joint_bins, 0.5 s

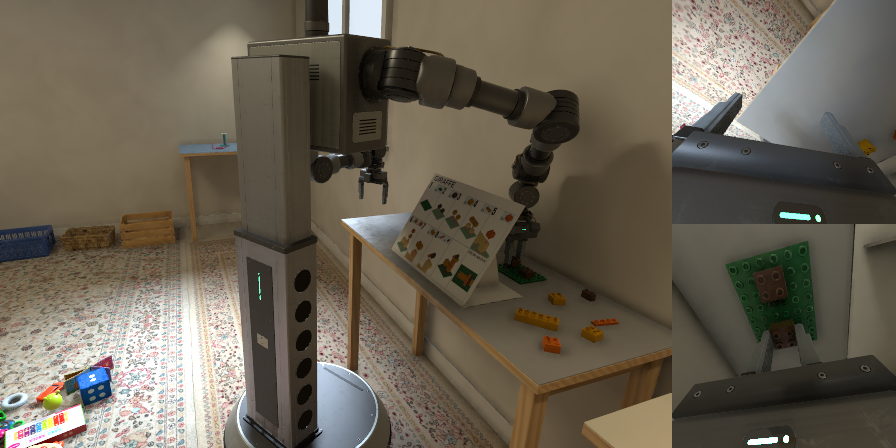R joints 73 51 -117 83 -49 -6 63, 465 -446 37, 0 0 -100, -86 50 0, 30. L joints 30 -4 -6 73 -1 -103 8, 589 194 89, 0 0 -100, 0 -100 0, 110. Torso joints 821. Base. Camera -809 -823 551, 71 62 -32, 66 -75 1

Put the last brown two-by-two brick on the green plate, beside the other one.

125 126 128 125 130 128 128 0 128 128 128 128 128 128 128 255 128 128 128 128
